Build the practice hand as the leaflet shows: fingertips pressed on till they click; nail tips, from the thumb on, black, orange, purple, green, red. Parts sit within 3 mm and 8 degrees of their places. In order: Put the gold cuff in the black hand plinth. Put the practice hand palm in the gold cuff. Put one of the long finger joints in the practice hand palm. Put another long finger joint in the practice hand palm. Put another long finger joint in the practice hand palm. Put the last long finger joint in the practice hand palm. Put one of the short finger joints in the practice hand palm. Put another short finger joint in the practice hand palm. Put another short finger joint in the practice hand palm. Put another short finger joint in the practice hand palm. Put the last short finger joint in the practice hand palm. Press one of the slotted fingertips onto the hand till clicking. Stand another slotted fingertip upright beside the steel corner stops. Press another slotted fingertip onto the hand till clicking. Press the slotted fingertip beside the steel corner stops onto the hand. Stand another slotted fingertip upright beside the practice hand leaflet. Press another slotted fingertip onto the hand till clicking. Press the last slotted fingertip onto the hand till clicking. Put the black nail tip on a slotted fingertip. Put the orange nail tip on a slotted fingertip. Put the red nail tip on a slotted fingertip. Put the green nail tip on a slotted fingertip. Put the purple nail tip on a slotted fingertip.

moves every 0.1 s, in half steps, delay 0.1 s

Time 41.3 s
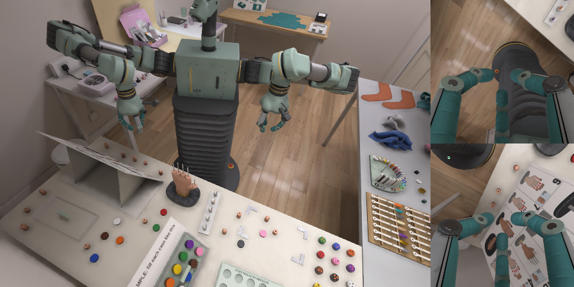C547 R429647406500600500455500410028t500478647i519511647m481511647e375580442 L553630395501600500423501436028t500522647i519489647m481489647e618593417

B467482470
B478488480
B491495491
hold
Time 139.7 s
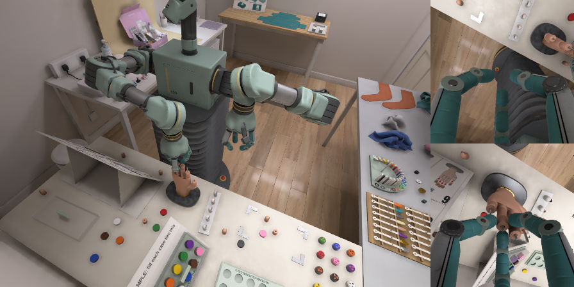C547 R475658368502600503589500454019t500483645i516509646m485509646e416592406 L526631370500600500416500445026t500521646i518489646m482490646e588599384

R477446512m499500500 L449536458499506502500
R452438522500502500500t500499501i501501500m498501500 L434548445500508503500
R420440537500504500500t500498501 L419560435500510503500
R393444548499506502500 L408566429499512504500
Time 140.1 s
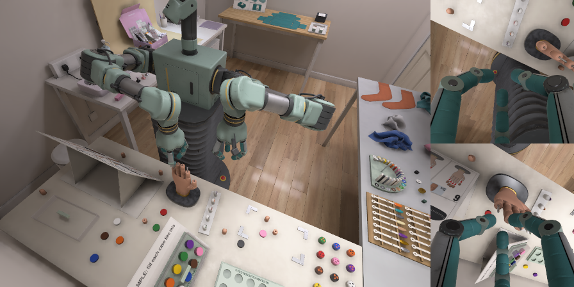C547 R471650370501600503589500454021t500481646i516509646m484510646e413587408 L518637362499600501415500448027t500522646i518489646m482490646e583600379

R379450554499506502500 L400570429500514506500
R371454558499508502500 L397572430500516506500
R372458559499508502500 L395574435500518506500
R372458559499508502500 L392574438499518507500
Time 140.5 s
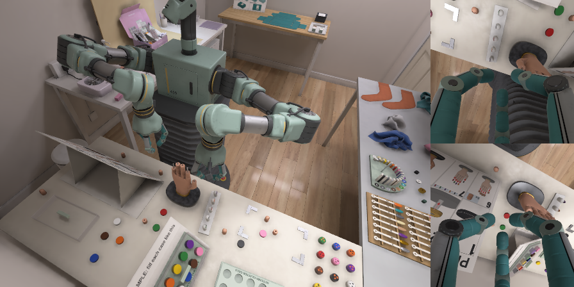C547 R451642378501600502587500450023t500480646i517510646m483510646e396581417 L502649350497600502411498455027t500522646i518489646m482490646e571605369

R371460558499508502500 L390574444499520507500
R371460558499508502500 L387574450499520507500
R374460558 L383574458500520506500
R382462554500506503500 L380574465500518506500
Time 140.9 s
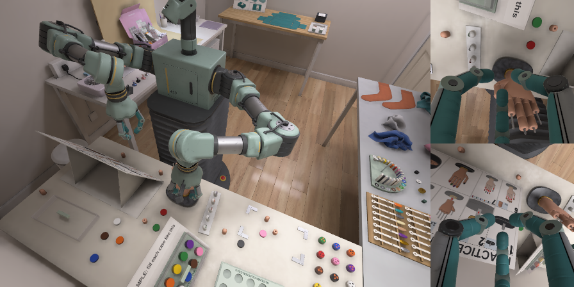C547 R430636386501600500584500446023t500480646i517510646m483510646e378577430 L484662340494600503406495465027t500522646i518489646m482490646e555611361

R403470545 L378574474500518506500
R429478534 L377574484500518506500
R459486520500502500500 L379576491500516506500
L383580494500514506500
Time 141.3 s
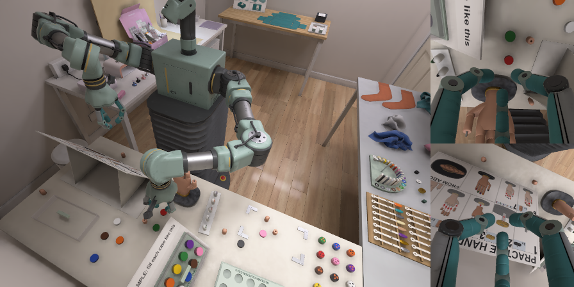C547 R414631393500600500583500445023t500480646i517510646m483510646e366575443 L463674336492600505403493475027t500522646i518489646m482490646e537618357

L396590498500514506500
L415596501500512506500
L445588503
L469568502500506503500
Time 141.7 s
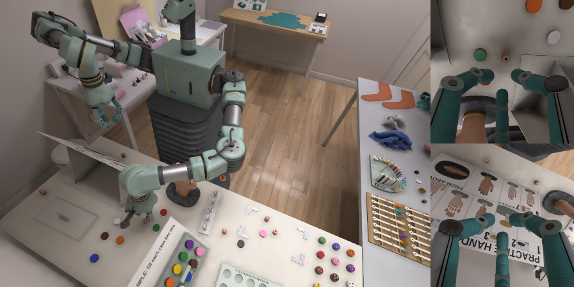C547 R413631394500600500583500444023t500480646i517510646m483510646e365575445 L446689335490599507402491482027t500522646i518489646m482490646e520626356

L487540502
hold
hold
L502500501
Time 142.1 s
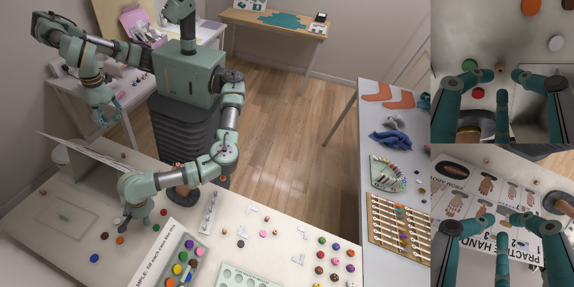C547 R413631394500600500583500444023t500480646i517510646m483510646e365575445 L444697335489599507402490484027t500522646i518489646m482490646e516632357

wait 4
R503498503
hold
hold
L500508503503500497500
L499520504505500494500
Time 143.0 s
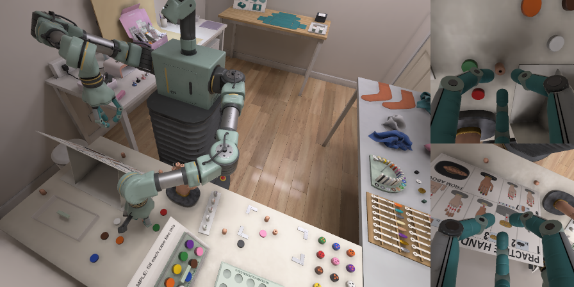C547 R413631394500600500583500444023t500480646i517510646m483510646e365575445 L444697334489599507402490484027t500522646i518489646m482490646e516632357

L499532504507500495500
L500536503
L502534501501500498500
L502528501
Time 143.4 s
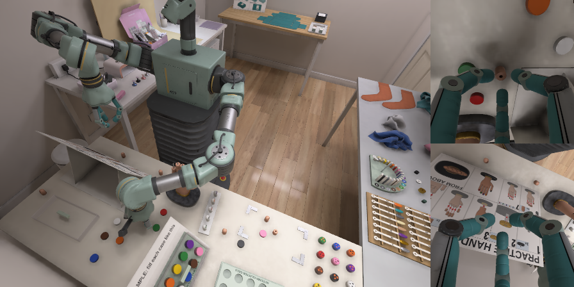C547 R413631394500600500583500444023t500480646i517510646m483510646e365575445 L444702335491599510402493484027t500522646i518489646m482490646e513634358

L500520503
L500512503
L500506503
hold
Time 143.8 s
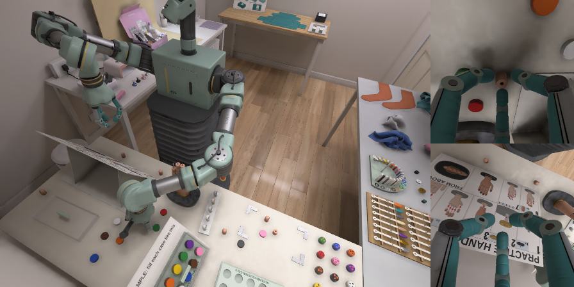C547 R413631394500600500583500444023t500480646i517510646m483510646e365575445 L443706335492599510401494484027t500522646i518489646m482490646e512637358

hold
L503498503t500497500i497502500m503502500
Lt500496500m504502500
Lt500496500i496502500
Lt500496500i496502500m504502500
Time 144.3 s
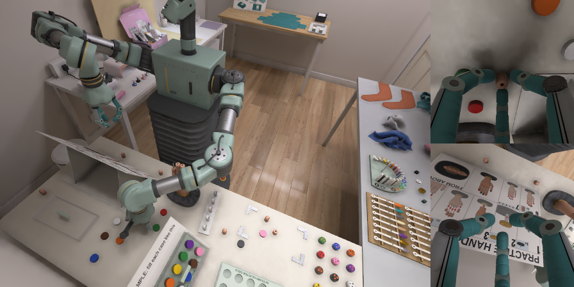C547 R413631394500600500583500444023t500480646i517510646m483510646e365575445 L444706335492599510401494484023t500520646i517490646m483491646e512637358

Lt500496500i496502500m504502500
Lt500496500i496502500m504502500
Lt500496500i500500501m501500500
Lt500498499i497502498m504502498
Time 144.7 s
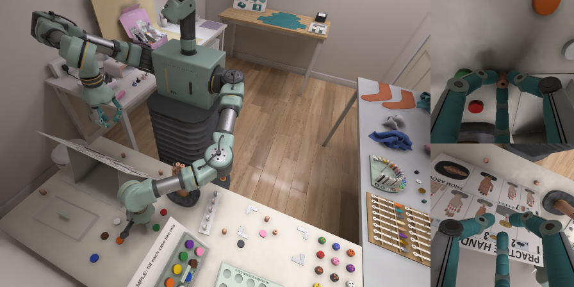C547 R413631394500600500583500444023t500480646i517510646m483510646e365575445 L444706335492599510401494484015t500516647i514492647m487492647e512637358

Lt500495497i492505495m508505495
Lt500493496i488507493m512507493
L502496501
L502480501m510506495
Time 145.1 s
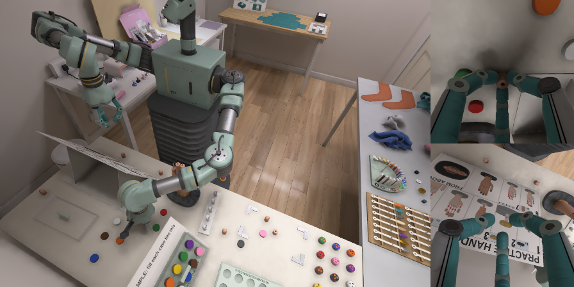C547 R413631394500600500583500444023t500480646i517510646m483510646e365575445 L444706335492599510401494484013t500515646i513493646m488493646e512637358

L503460503500498500500i489505495
L509428502500494500500
L516402503500490500500
L534384503500486500500
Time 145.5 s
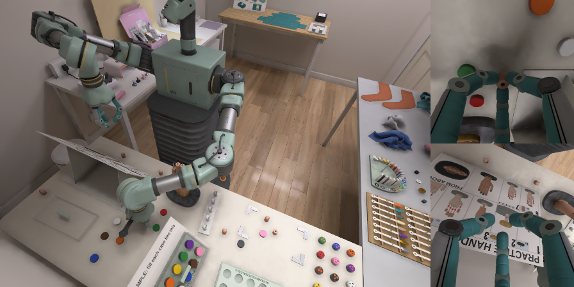C547 R413631394500600500583500444023t500480646i517510646m483510646e365575445 L444701335492599510402494483013t500515646i512493646m487493646e513634358

L553380503500482500500e556444490
L577390503500480500500e576448492
L594402507500478500500
L603412518500476500500
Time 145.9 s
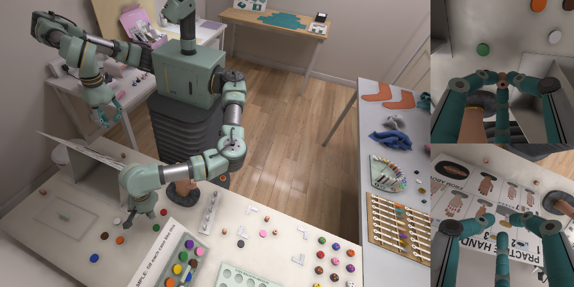C547 R413631394500600500583500444023t500480646i517510646m483510646e365575445 L451683335491599509404493474013t500515646i512493646m487493646e522624356

L606416533502476501500
L599416551503476500500m511505495
L590416567501476498500
L578416581501478498500
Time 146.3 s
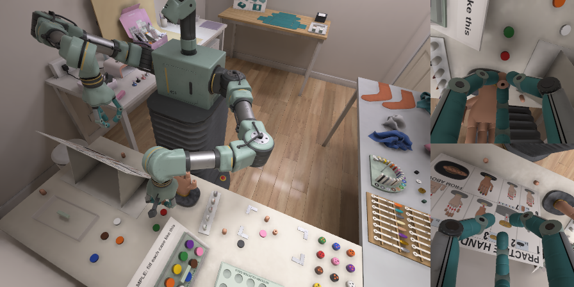C547 R413631393500600500583500444023t500480646i517510646m483510646e365575445 L468669339489599507408493461013t500515646i512493646m487493646e541617357

L568420590501478498500
L558426592501482498500
L549432590501484498500
L537444577500488500500
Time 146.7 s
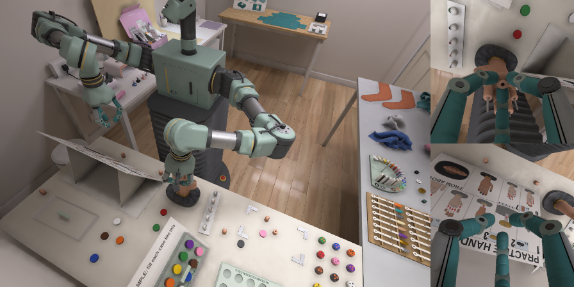C547 R413631394500600500583500444023t500480646i517510646m483510646e365575445 L479656352488599506414493450013t500515646i512493646m488493646e554612361

L526458559
L514476539
hold
hold
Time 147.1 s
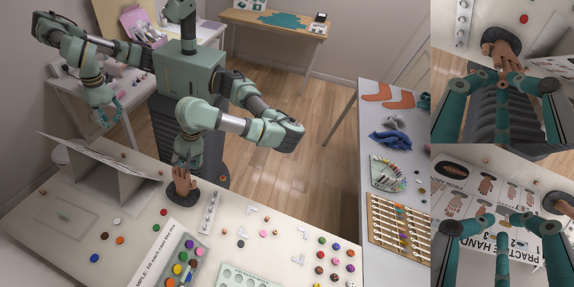C547 R413631394500600500583500444023t500480646i517510646m483510646e365575445 L485649363488599505416493446013t500515646i512493646m488493646e559609363

L502496504501500498500
hold
hold
R500496503
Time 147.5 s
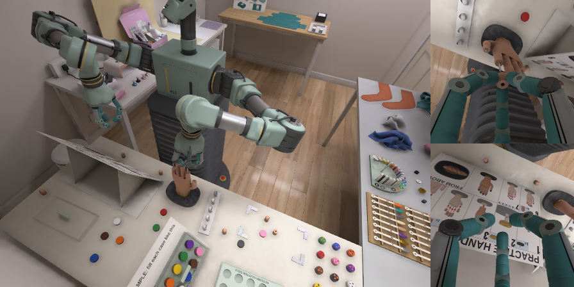C547 R413631393500600500583500444023t500480646i517510646m483510646e365575445 L485648364488599506416494445013t500515646i512493646m488493646e559608363

L499502502498500499500
L497508503497500495500
L497514503495500493500
R500498503 L499518504
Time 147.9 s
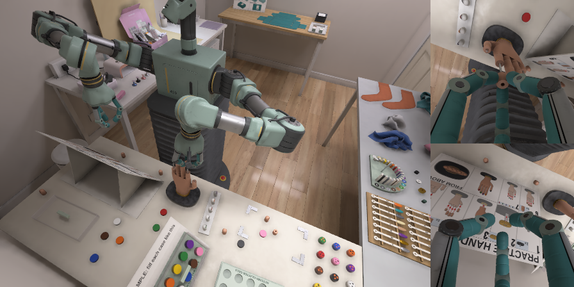C547 R413631393500600500583500444023t500480646i517510646m483510646e365575445 L485649364490599505416495446013t500515646i512493646m488493646e559608363

L500518503
L500516503
L500510503
hold
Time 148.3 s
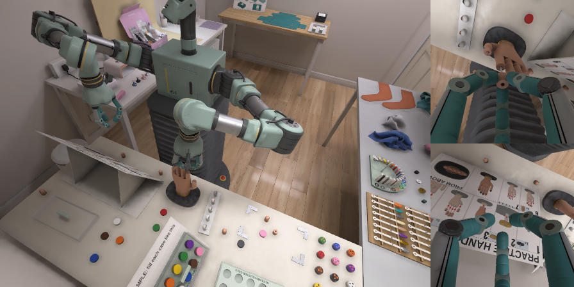C547 R413631393500600500583500444023t500480646i517510646m483510646e365574445 L485652364492600504416495446013t500515646i512493646m488493646e558609362

hold
hold
hold
L500510503
L500522503m511504494
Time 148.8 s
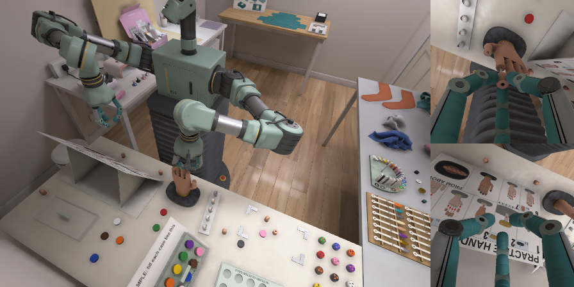C547 R413631393500600500583500444023t500480646i517510646m483510646e365574445 L485653364492600504416495446013t500515646i512493646m488493646e558610362

L500532503
L500530503t500495498i492504496m508503496
L500522503t500498499i497501499m503501499
Lt500501500i501500500m499500500
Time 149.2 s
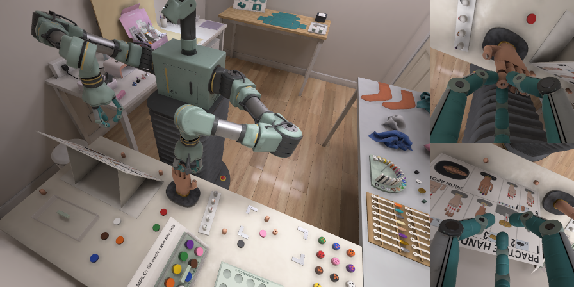C547 R413631393500600500583500444023t500480646i517510646m483510646e365575445 L485658364492600504416495446013t500515646i513493646m488493646e558613362

Lt500502500i502499500m498499500
Lt500503500i502499500m497499500
hold
Li502499500m498499500
Lm498499500
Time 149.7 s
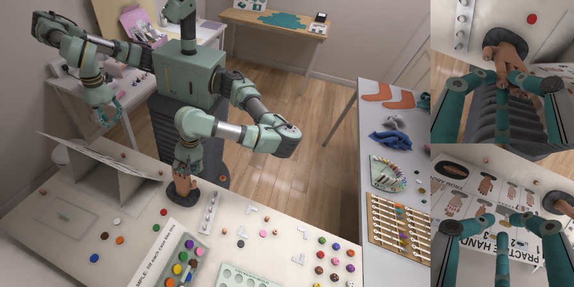C547 R413631393500600500583500444023t500480646i517510646m483510646e365574445 L485659364492600504416495446020t500518646i516491647m484491646e558613362

L500494503t500501500i501499500
L500480503i501499500
L502466501t500503500i503498500m497498500
L510458498500498500500
L523462491500494500500m498499500
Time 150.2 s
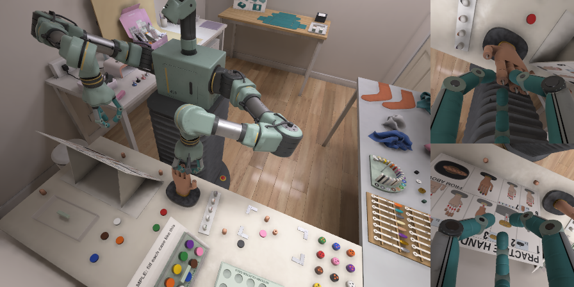C547 R413631393500600500583500444023t500480646i517510646m483510646e365575445 L485656364492600504416495446024t500520646i518490647m482490646e558612362

L551482481498488499500
L577506469498482499500
L599528461500476497500
L612542456500470497500
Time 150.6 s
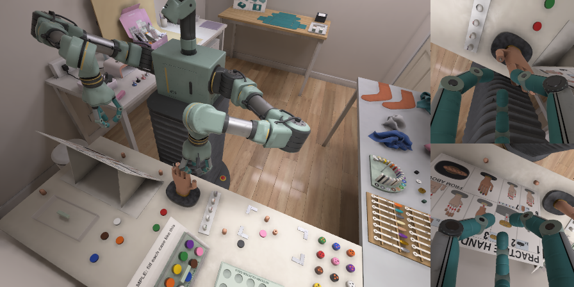C547 R413631393500600500583500444023t500480646i517510646m483510646e365574445 L493654360492600503420495440027t500521646i519489647m481489646e565610365

L616550455498466496500
L617554453498462496500
L614554453498460496500
L614554453498458496500
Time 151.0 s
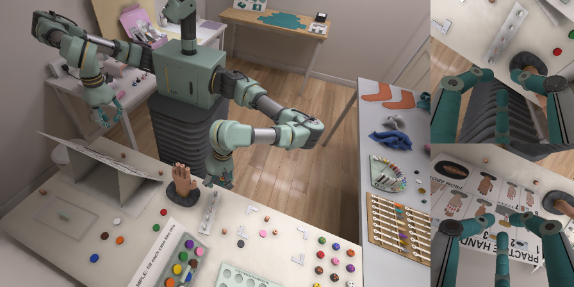C547 R413631393500600500583500444023t500480646i517510646m483510646e365575445 L512663352493600501433496426027t500521646i519489647m481489646e580615373

L614554453500456494500
L617554453500454494500
L616554455500456494500
L616554455500456494500
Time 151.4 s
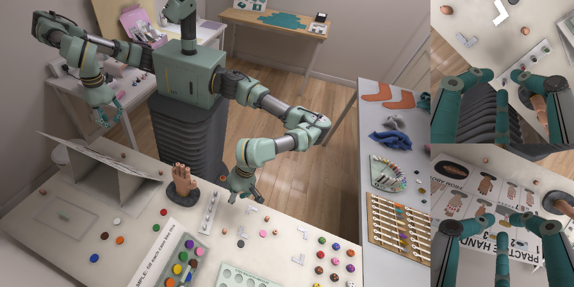C547 R413631393500600500583500444023t500480646i517510646m483510646e365575445 L531672344495600500454498411027t500521646i519489647m481489646e591619383

L616554455500458494500
L616554455500458494500
L614554453498460496500
L614556453500464497500
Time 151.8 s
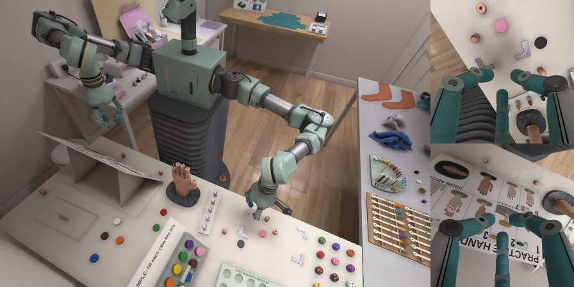C547 R413631393500600500583500444023t500480646i517510646m483510646e365575445 L551681336498600500476499403027t500521646i519489647m481489646e597622389

L607558455500468497500
L596560462500474497500
L570556474500480497500
L546546484500488497500
